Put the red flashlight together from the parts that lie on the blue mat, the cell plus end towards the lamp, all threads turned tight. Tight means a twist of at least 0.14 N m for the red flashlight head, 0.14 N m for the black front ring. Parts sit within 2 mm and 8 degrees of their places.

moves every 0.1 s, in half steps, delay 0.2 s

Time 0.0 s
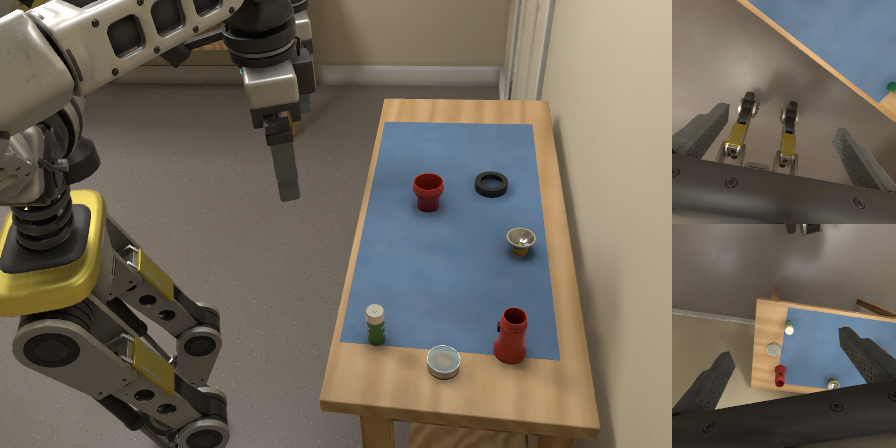C541 R475600395500600499480501598110e423552345 L475617467500600500520500402110e445578531

hold
B500500495
B500500483
B500500466
R498500498 B500500451
L501500496 B500500440
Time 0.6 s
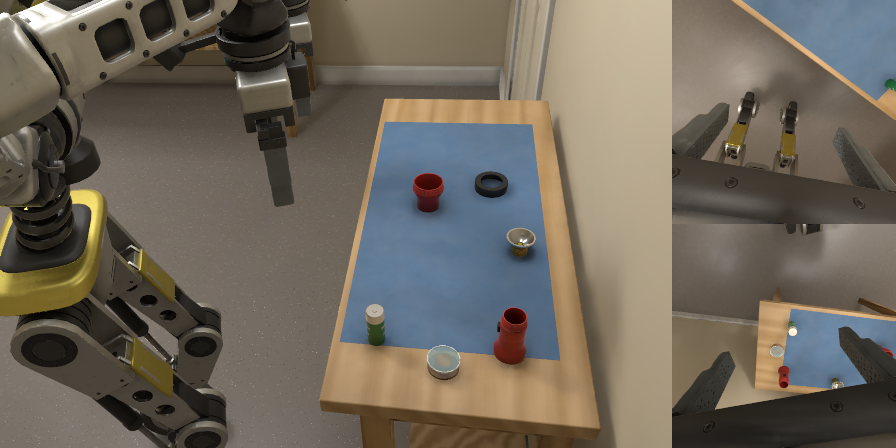C541 R472600390500600499485501599110e418552343 L475617462500600500515500401110e449578527

R498500498 B500500434
B500500432
B500500435
B500500444
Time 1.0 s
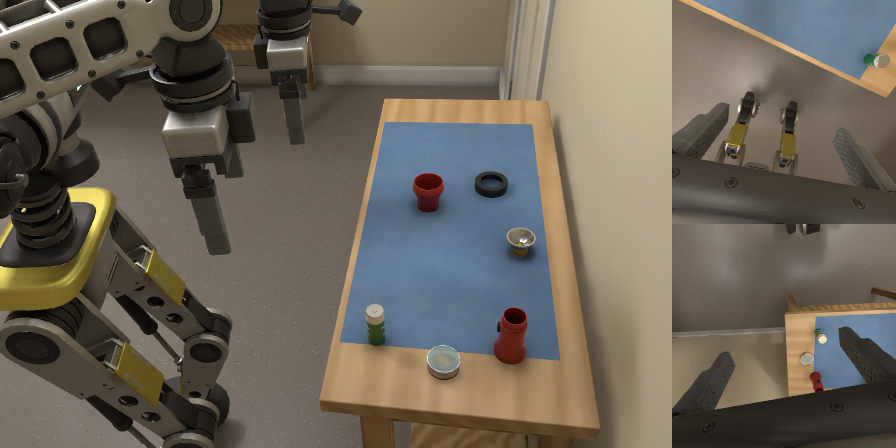C541 R460600374500600499502501600110e402552338 L476617445500600500498500400110e459578515

B500500457
L500500502 B500500472
R502500502 B501500488
R504500503 L501500504 B508500496
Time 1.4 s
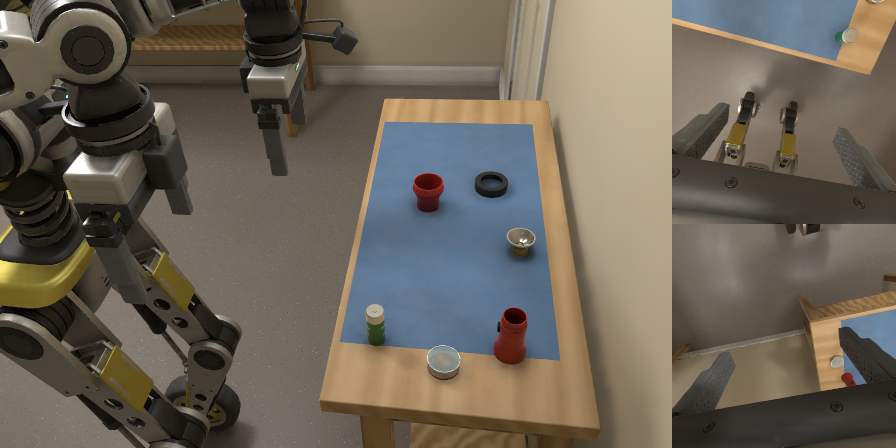C541 R446600361500600500518500598110e380552335 L473617428500600500482500402110e470578498

L502500502 B521500494
B537500489
B549499485
B555499482
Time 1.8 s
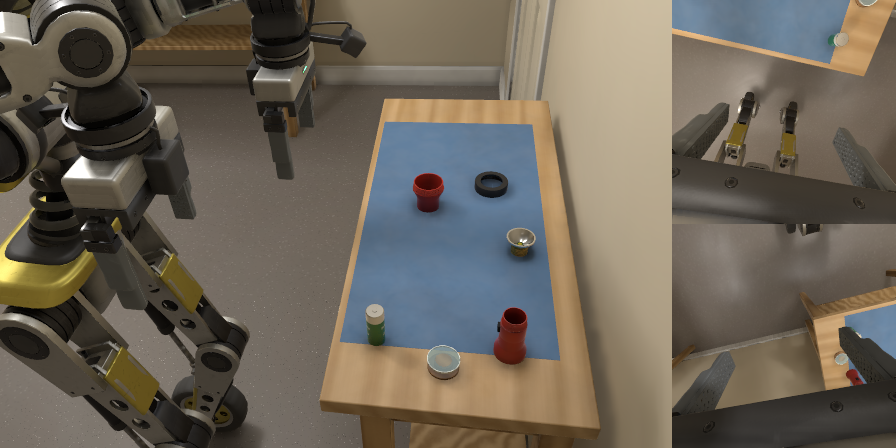C541 R450599360500600499520501598110e383552334 L478616426500600500480500402110e474578497

B557499481
B555499482
B548499485
R498500500 B536500489
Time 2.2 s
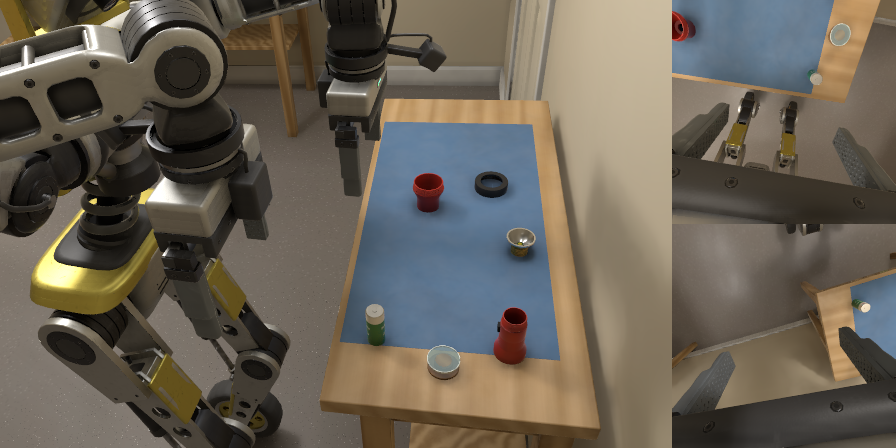C541 R469600350500600499525501597110e399552329 L500617415500600500475500403110e499578487

B521500493
B507500497
hold
hold
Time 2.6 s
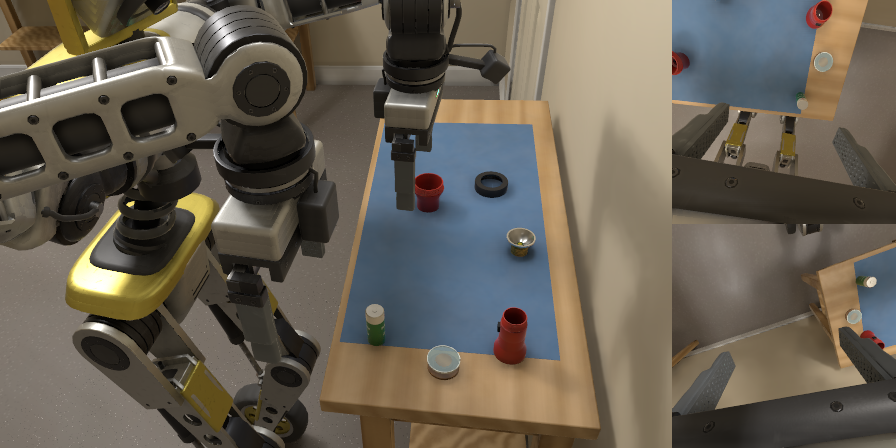C541 R480600345499600500528501596110e411552325 L513617409500600500472500404110e516578479

hold
hold
hold
hold
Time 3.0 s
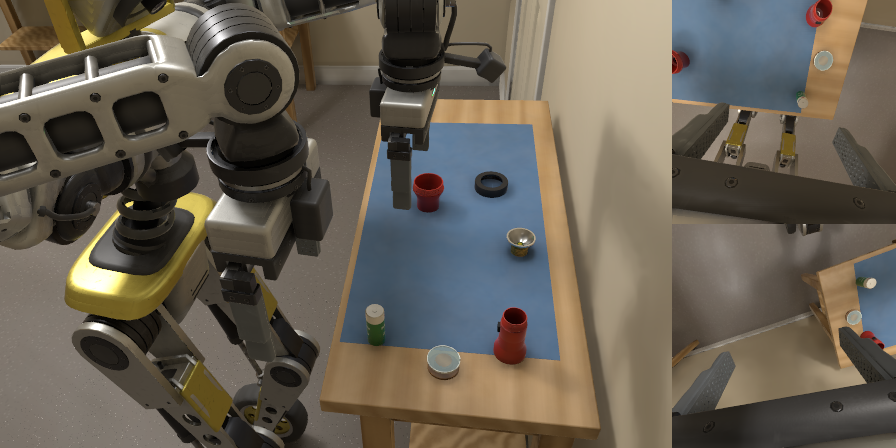C541 R479600345500600499528501596110e410552325 L512617409500600500472500404110e516578479

hold
R501500496502502498500
R500500490507508497500
R499500482511516496500
R501502474516522493500e477518490
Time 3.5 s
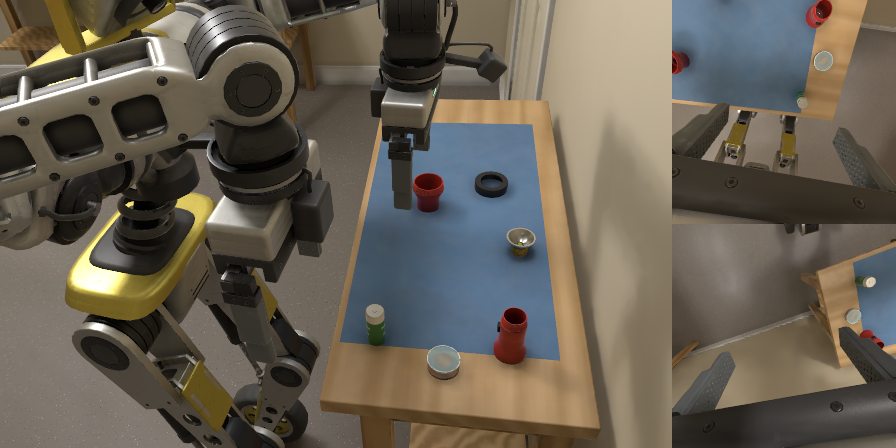C541 R479600344500600501529499596110e410552325 L512617409500600500472500404110e516578479

R500504467520528489500e470526486
R501506460526534489500e467538480
R502512454532538490500e465550477
R503520450537542488500e466562475
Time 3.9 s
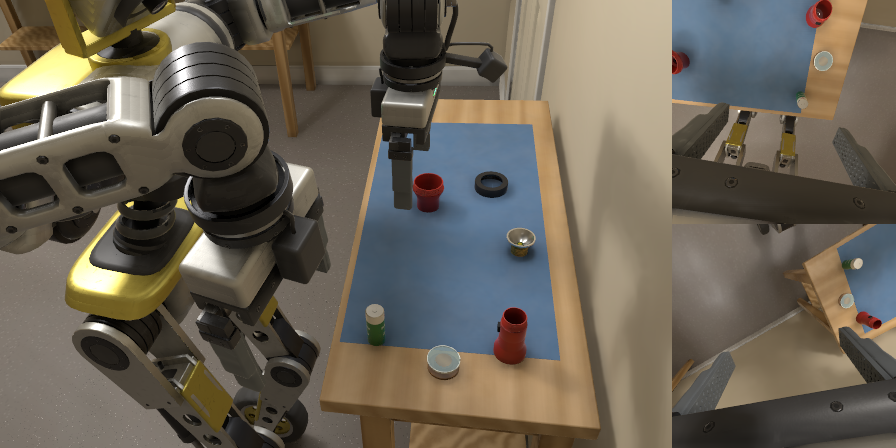C541 R479600338508599513546484588110e405557322 L512617409500600500472500404110e516578479

R505526448543546489500e466570475
R509534449547546490500e472578477
R516546454552546493500e482588478
R525558464556544496500e493594481
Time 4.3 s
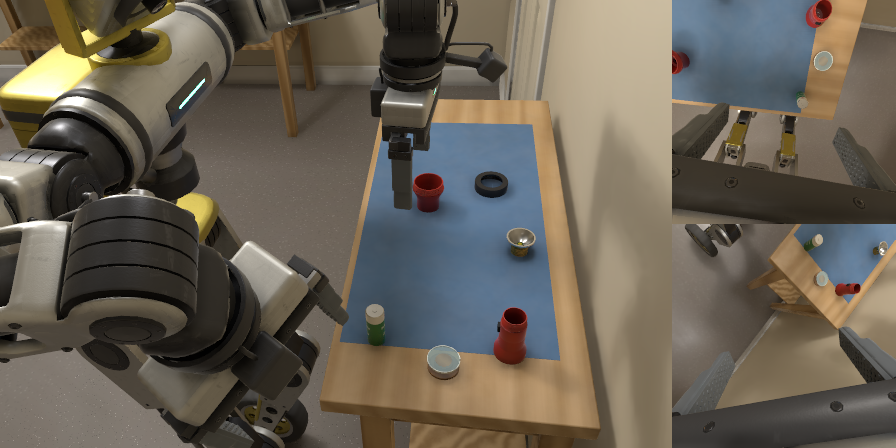C541 R481606326527588540570454555110e397574315 L512616409500600500472500404110e516578479

R535566474557540498500e503598484
R547572488558536503500e517602487
R558578504560532507500e532600494
R569580523559524511500e551598499
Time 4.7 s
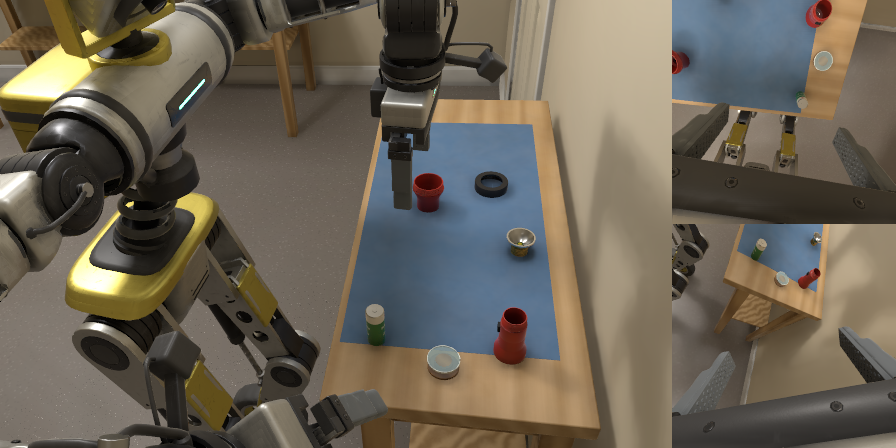C541 R487618320542567560578439513110e396590312 L512616409500600500472500404110e516578479

R578578541556518514500e562590505
R587574559552514518500e571576511
R590568573545508518500e578564516
R590558587539502521500e586554522
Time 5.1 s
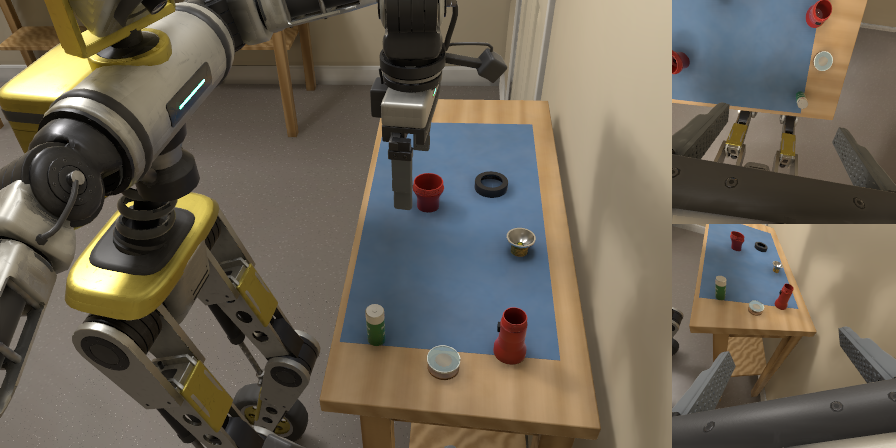C541 R505637328549538578583453470110e411615313 L512616409500600500472500404110e516578479

R586550597533498522500e589544526
R581542602526496523500e588530528
R573534601520494522500e584516530
R564524597514492521500e582506531
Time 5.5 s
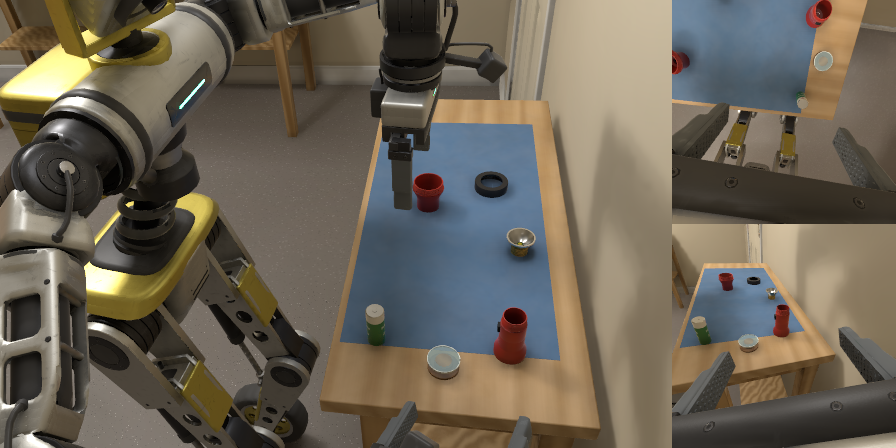C541 R524648349543524587590477462110e431625318 L512617409500600500472500404110e516578479

R555518591509492520500e574500532
R546514584503494517500e562498530
R538510572502494513500e552496528
R530508558500496510500e545492522
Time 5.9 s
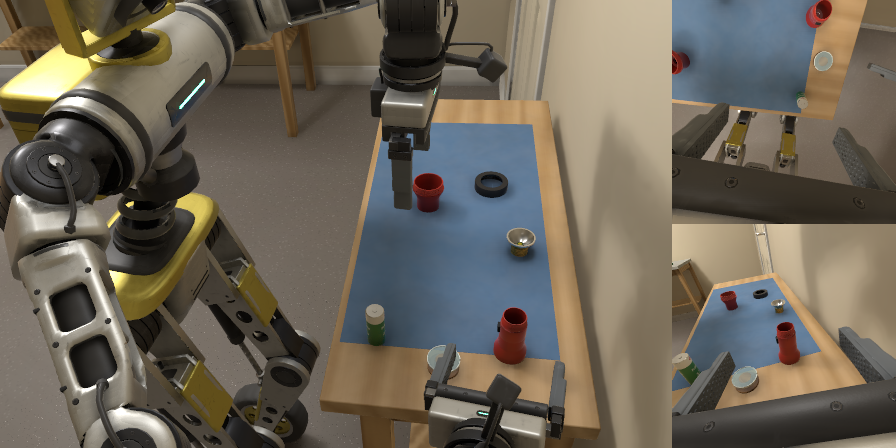C541 R536652369534523591594493467110e447626325 L512617409500600500472500404110e516578479

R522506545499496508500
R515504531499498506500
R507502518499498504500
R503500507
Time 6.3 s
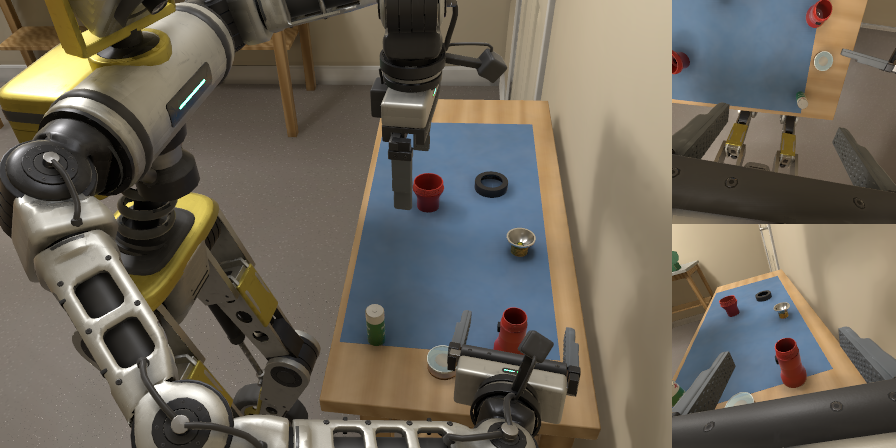C541 R541653379530525592595499470110e454625329 L512617409500600500472500404110e516578479

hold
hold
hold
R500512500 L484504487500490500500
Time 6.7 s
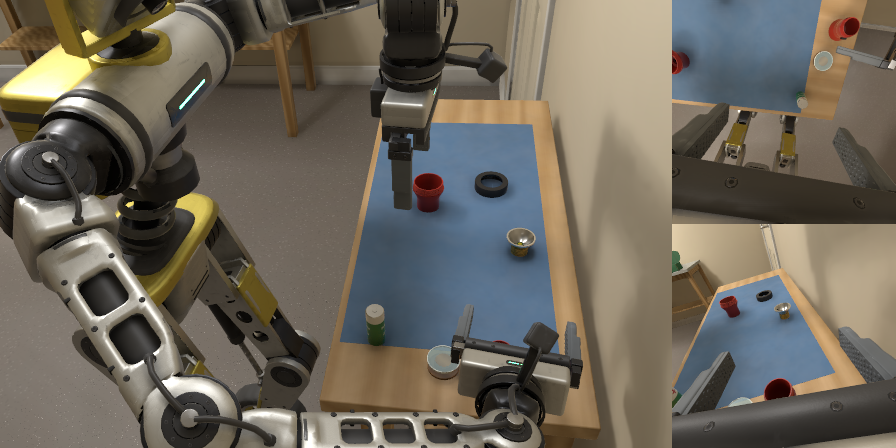C541 R542653381529526592595500470110e456625330 L512617409500600500472500404110e516578479

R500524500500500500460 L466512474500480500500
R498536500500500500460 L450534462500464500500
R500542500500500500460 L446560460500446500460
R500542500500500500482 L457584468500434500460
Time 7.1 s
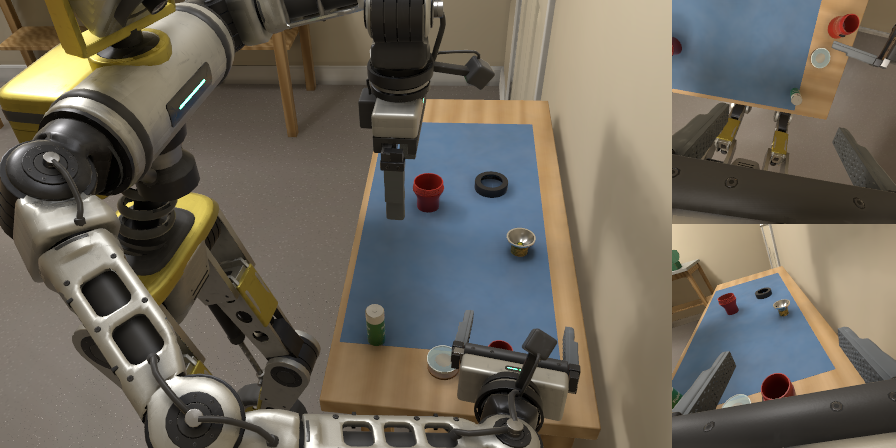C541 R542657381529526592595500470093e456626331 L508618405500600500483500402110e515578476

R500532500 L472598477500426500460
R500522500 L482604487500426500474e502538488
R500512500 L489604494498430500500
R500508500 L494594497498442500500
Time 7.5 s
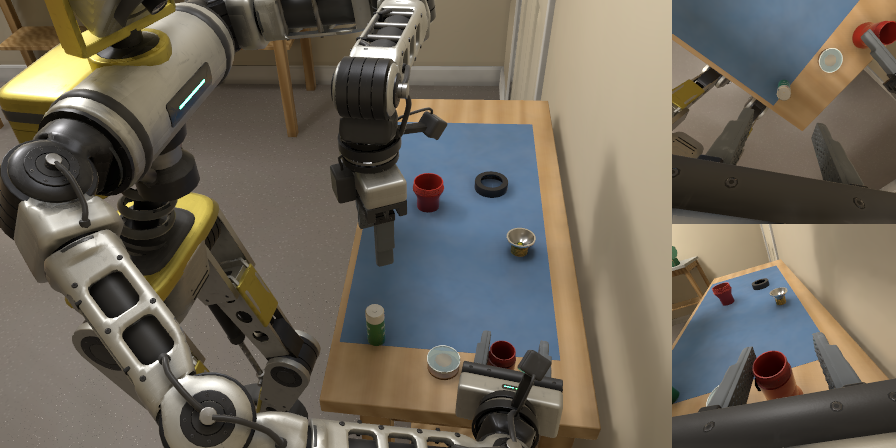C541 R542665380529525592595500470060e457629334 L499638399500600501533500405049e515585469

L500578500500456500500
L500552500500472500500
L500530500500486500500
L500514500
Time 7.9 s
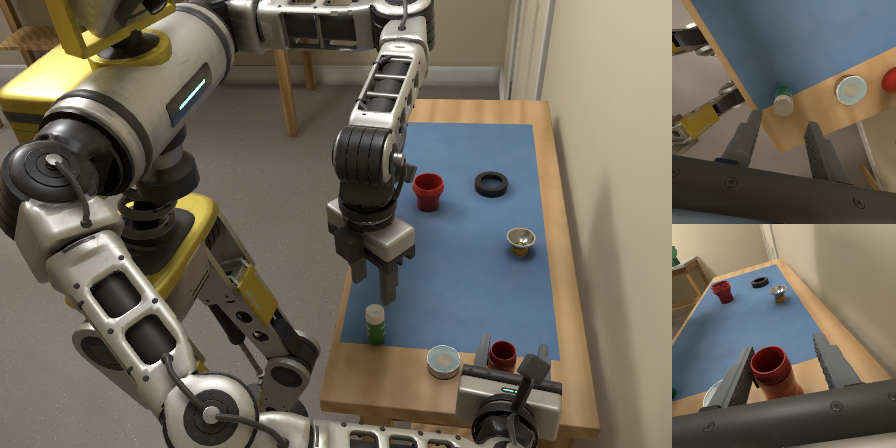C541 R542666381529525592595500470060e457630335 L498657398500600500568500426046e515595468

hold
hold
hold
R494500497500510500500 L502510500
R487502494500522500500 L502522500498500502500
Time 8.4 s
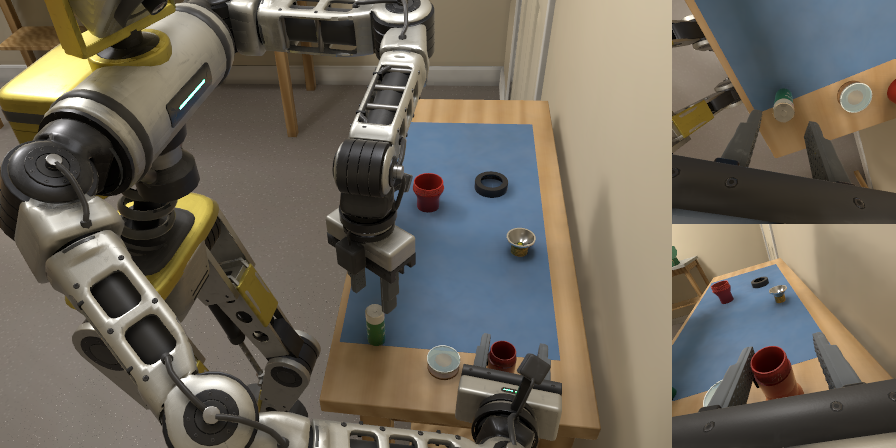C541 R542666381529526592595500470060e457630335 L498659398500600500569500428046e515596468

R480502488500536500500e422500447 L500528500
R478502486498546500500 L500528500
R479502484498550500500 L500524500
R479500484500550500500 L500516500
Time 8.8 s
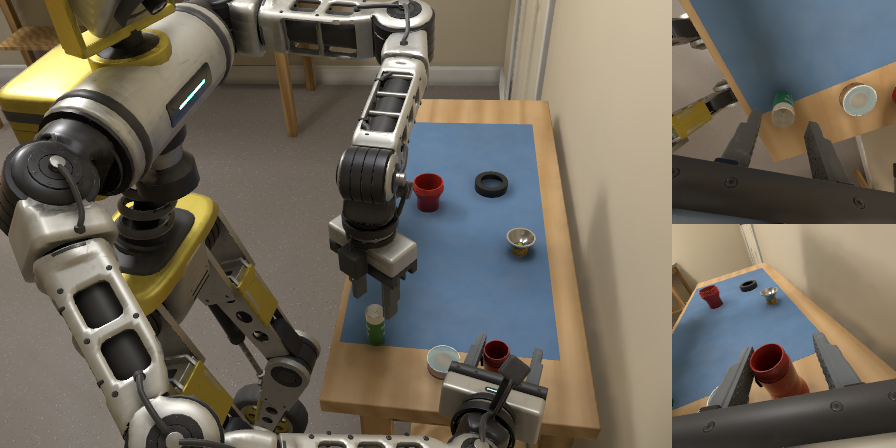C541 R539666379547526585588500452060e442630325 L498664398500600499569500428046e515599468

R479498484500552500500 L500508500
R479498484500552500500 L500504500
R477500484500546500500 L500502500
R479500484500538500500
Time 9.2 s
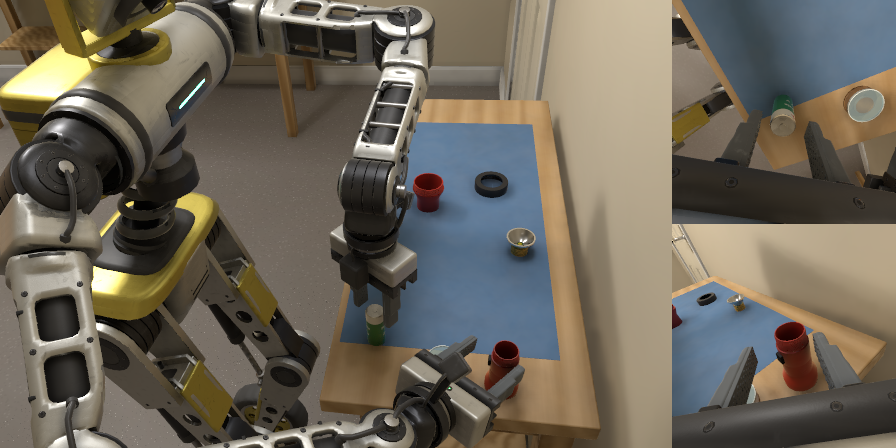C541 R534666376575526560563499422060e427630320 L498667398500600499569500428046e515601468

R482500487500530500500
R485500491500520500500
R493502495500510500500
R498500498
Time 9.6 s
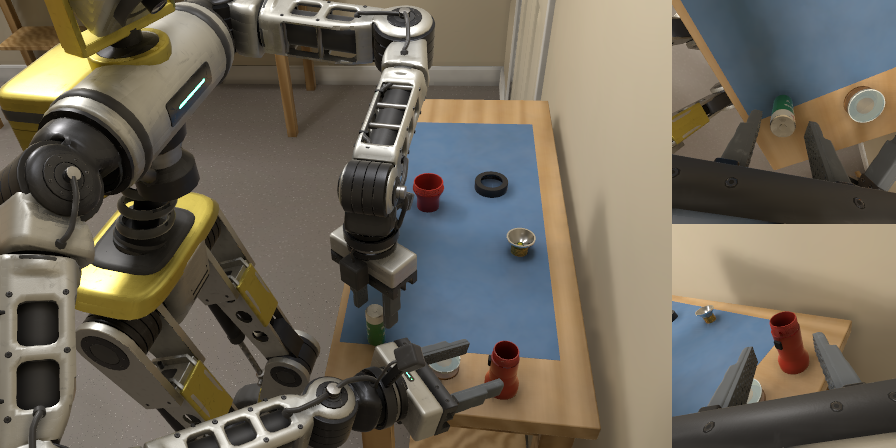C541 R530666373588526540542500409060e421630319 L498667398500600499569500428046e515601468

hold
hold
R519518509 L500500500500500500460
R540534517500500498500 L500500500500500500460
